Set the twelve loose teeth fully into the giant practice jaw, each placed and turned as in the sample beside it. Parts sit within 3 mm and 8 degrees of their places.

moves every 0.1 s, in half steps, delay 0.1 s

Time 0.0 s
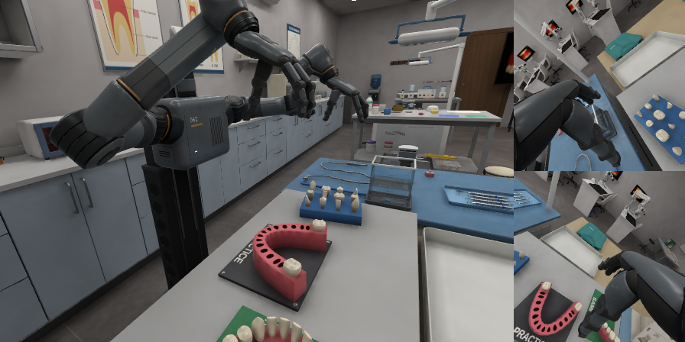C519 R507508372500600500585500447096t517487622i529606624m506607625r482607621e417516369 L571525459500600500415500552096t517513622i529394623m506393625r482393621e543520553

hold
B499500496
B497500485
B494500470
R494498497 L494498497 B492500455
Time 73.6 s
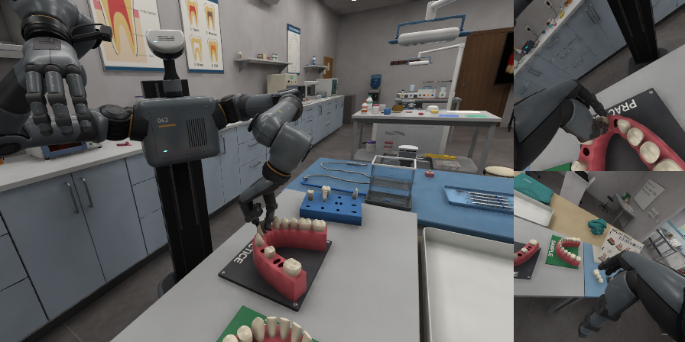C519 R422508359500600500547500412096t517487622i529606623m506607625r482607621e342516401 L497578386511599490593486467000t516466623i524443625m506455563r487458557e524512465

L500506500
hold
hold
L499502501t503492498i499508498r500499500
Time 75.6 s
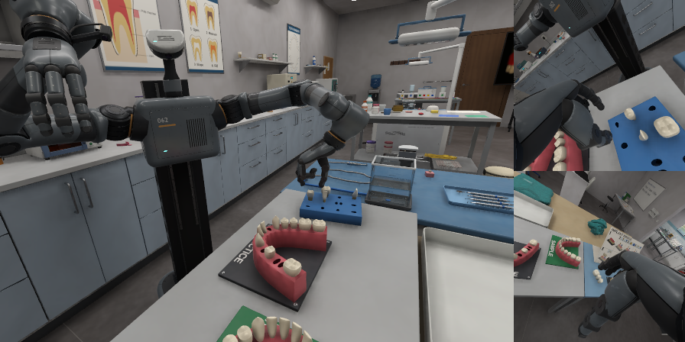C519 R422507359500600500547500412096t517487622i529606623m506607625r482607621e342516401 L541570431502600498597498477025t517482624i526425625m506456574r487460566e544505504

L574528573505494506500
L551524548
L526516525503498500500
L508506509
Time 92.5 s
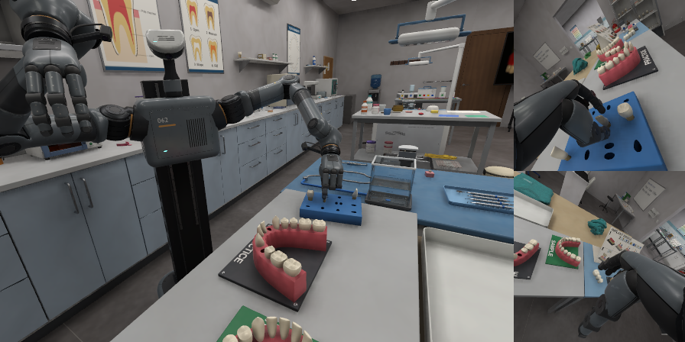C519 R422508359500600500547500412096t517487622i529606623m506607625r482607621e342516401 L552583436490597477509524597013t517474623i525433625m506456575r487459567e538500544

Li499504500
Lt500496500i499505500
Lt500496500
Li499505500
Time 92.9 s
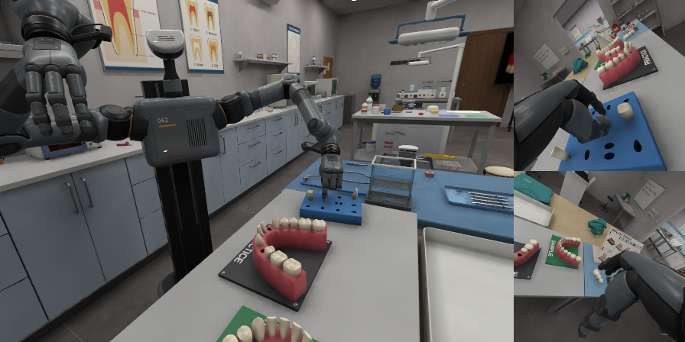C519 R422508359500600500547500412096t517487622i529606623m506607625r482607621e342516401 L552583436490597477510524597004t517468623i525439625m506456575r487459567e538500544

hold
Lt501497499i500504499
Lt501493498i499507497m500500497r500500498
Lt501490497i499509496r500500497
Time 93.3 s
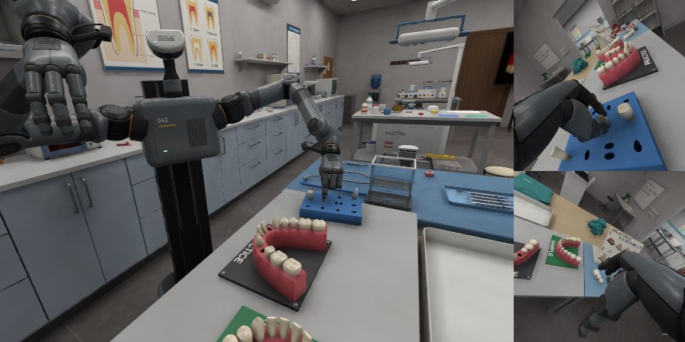C519 R422508359500600500547500412096t517487622i529606623m506607625r482607621e342516401 L552583436490597477509524597002t517467624i525442625m506456575r487459567e538500544

L500496500m500500497
L500488500t502489497i499509497m500500497r500500497
L499468499m500500497r500500497
L496442498500498500500m500500497
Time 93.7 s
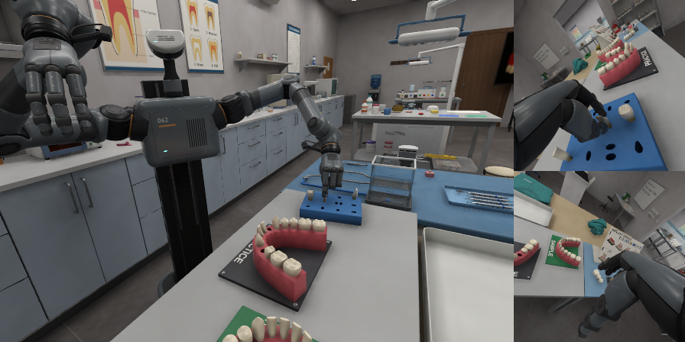C519 R422508359500600500547500412096t517487622i529606623m506607625r482607621e342516401 L552582436490597477509524597000t515465623i524442624m506456570r487459563e538500544

L485426490500492500500m500500497r500500497
L468424472501482499500
L454432460501476499500t503490497m500500497r500499497
L452454458500476500500
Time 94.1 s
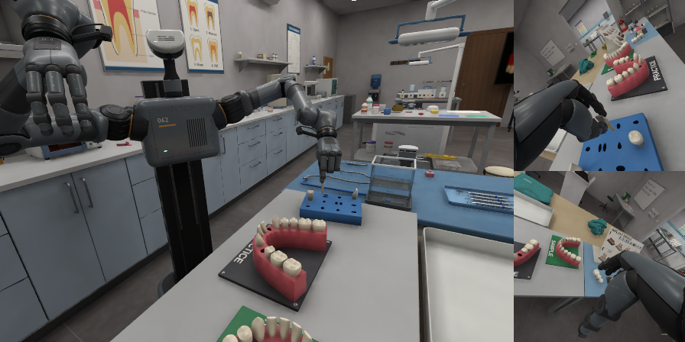C519 R422507359500600500547500412096t517487622i529606623m506607625r482607621e342516401 L548566432493597477501523597000t515465623i524442625m506456567r487459559e535498549

L452476458499476501500
L454488460499476501500m500499498r500499498
L453490459500474500500
L439492447501466499500
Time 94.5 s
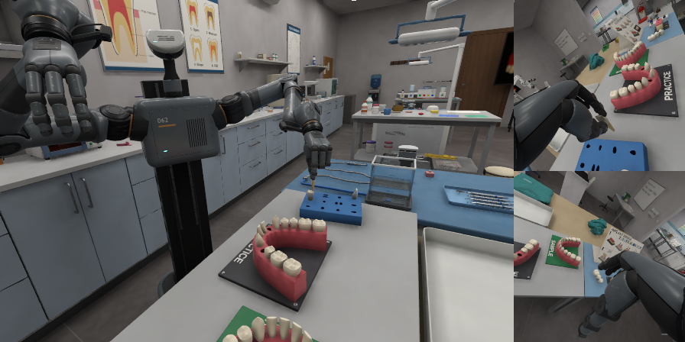C519 R422508359500600500547500412096t517487622i529606623m506607625r482607621e342516401 L538561423497597476483523596000t515465623i524442625m506455564r487458557e536499546

L421496431500458500500e534512405
L410498417499452499500e534514364
L405498411499448499500e522514334
L405500414500448500500e500514319
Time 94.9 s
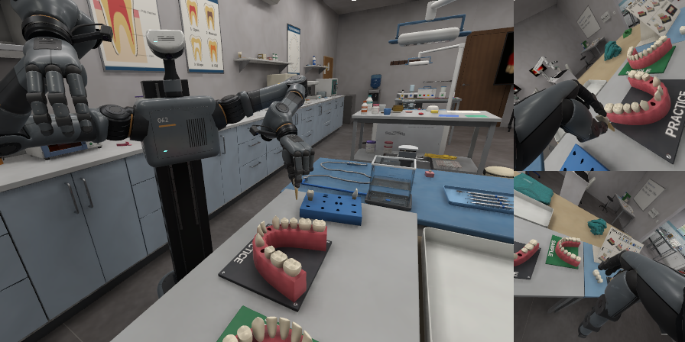C519 R422507359500600500547500412096t517487622i529606623m506607625r482607621e342516401 L521560407506597477454523585000t515465623i524442625m506455563r486458556e543501526

L410502420500452500500e471512321
L428512438500460500500
L453520462500474500500
L477520481500486500500
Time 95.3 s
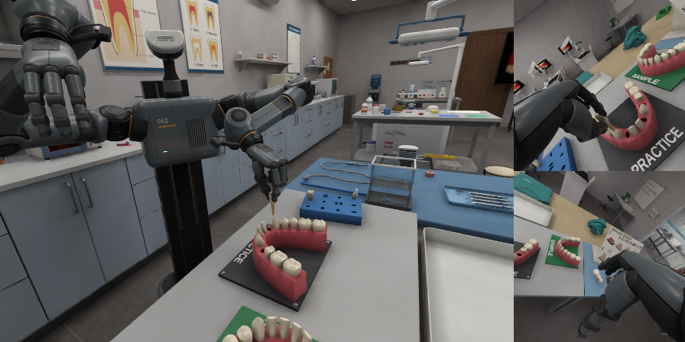C519 R421508358500600500547500412096t517487622i529606623m506607625r482607621e342516401 L504562391512597479429523566000t515465623i524442625m506455563r486458556e539504490

L495516494
L501510501
Lt504490497i499510496
L500500500
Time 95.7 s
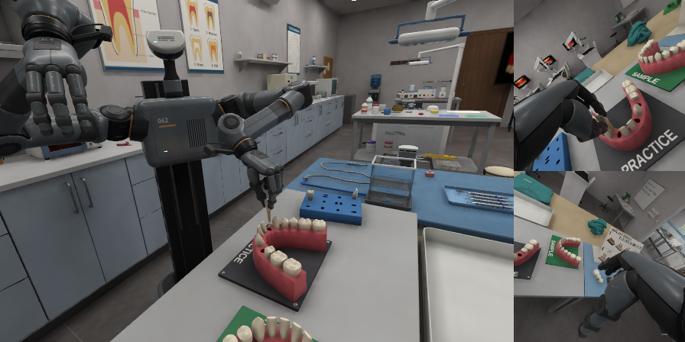C519 R422508359500600500547500412096t517487622i529606623m506607625r482607621e342516401 L502565390513597480426523563000t516465623i524442625m506455563r486458556e537507483

hold
hold
L500500500500498500500
L500502500499492501500
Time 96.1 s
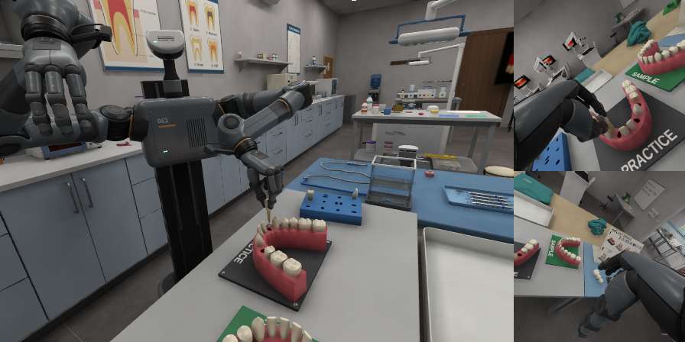C519 R422508359500600500547500412096t517487622i529606623m506607625r482607621e343516401 L502565390513597480426523563000t516465623i524442625m506455563r486458556e537507483

L500504500500490503500
L500508500500490503500
L497514500
L499520501
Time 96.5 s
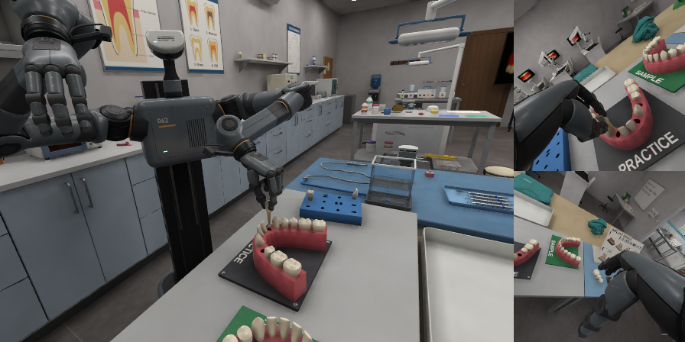C519 R422508359500600500547500412096t517487622i529606623m506607625r482607621e343516401 L502566390513597480421522558000t516465623i524442625m506455563r486458556e536508481

L501524501
L500528500
L500528500
L500526500e497506494
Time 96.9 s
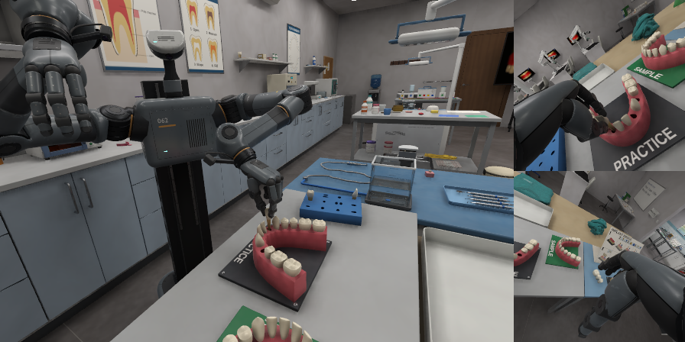C519 R422508359500600500547500412096t517487622i529606623m506607625r482607621e342516401 L502572390513597480421522558000t516465623i524442625m506455563r486458556e536510480

L500524500
L500520500
L500518503
L500512500
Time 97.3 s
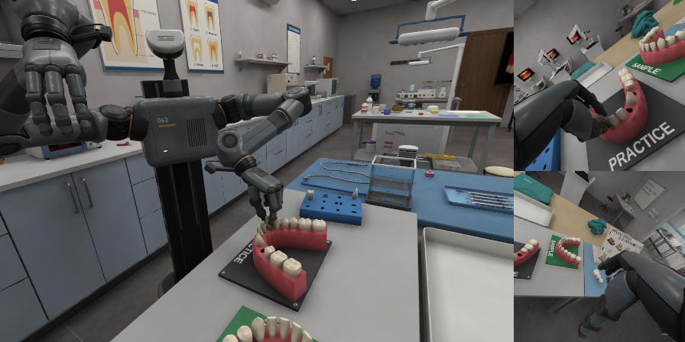C519 R422508359500600500547500412096t517487622i529606623m506607625r482607621e342516401 L502577390513597480421522558000t516465623i524442625m506455563r486458556e536512479

L500510500
L500508500
hold
L500502500
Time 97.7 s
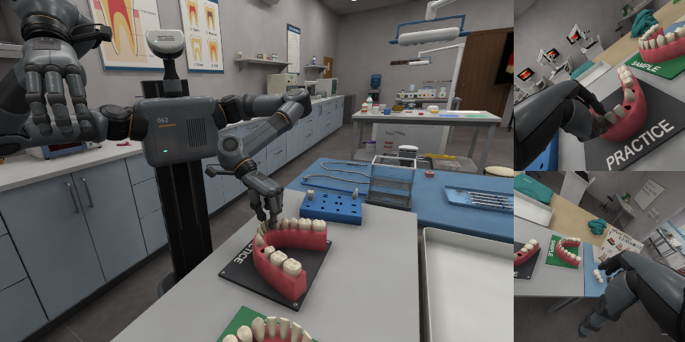C519 R422508359500600500547500412096t517487622i529606623m506607625r482607621e342516401 L502579390513597480421522558000t516465623i524442625m506455563r486458556e536514479

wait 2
Lt502493498i499507498
L500502500t501498499i500502499
Lt500501500i500499500
L500498500t500502500i500499500
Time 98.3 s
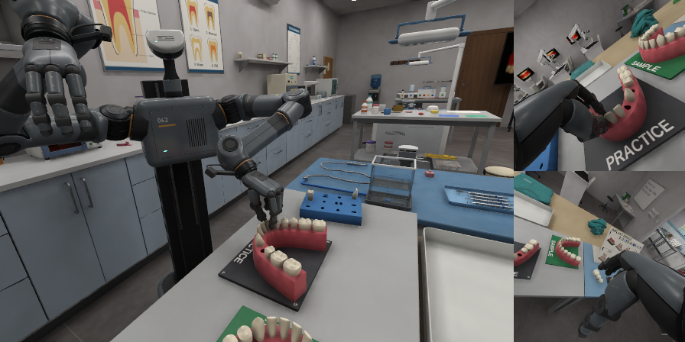C519 R422508359500600500547500412096t517487622i529606623m506607625r482607621e342516401 L502579390513597480421522558001t516465623i525442625m506455563r486458556e536514479

L504490504501498501500t500503500i500499499
L514480509503496503500t500503500i500498500
L542462524506492503500t500506500i500494500m500501502r500501502
L574450543510486507500t501506500i501494500m500500506r500501505e526462563
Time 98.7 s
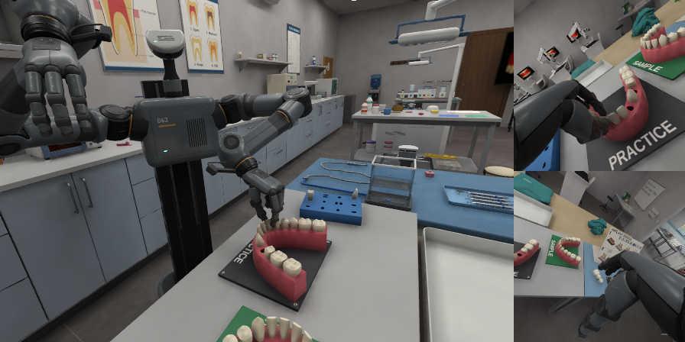C519 R422508358500600500547500412096t517487622i529606623m506607625r482607621e342516401 L504577391512598482420521557005t516468623i525440624m506455563r486458556e536513481

L600460560512480510500m500500506r500502508e531460586
L614480568514478512500i500497500m500500506e527474590
L620494571515478513500m500500505r500501505e523482594
L622498572517476515500m500501505r500500503e514482588
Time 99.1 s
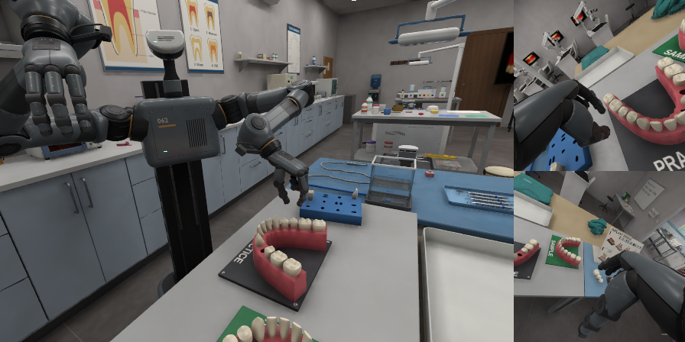C519 R422508359500600500547500412096t517487622i529606623m506607625r482607621e342516401 L523569403507599491412510547013t517474623i525434624m506456570r487460564e542506498

L621500570514476515500e506486577
L621498570514476515500e503488574
L621502573512476516500e500492564
L622508572511476514500e497494552
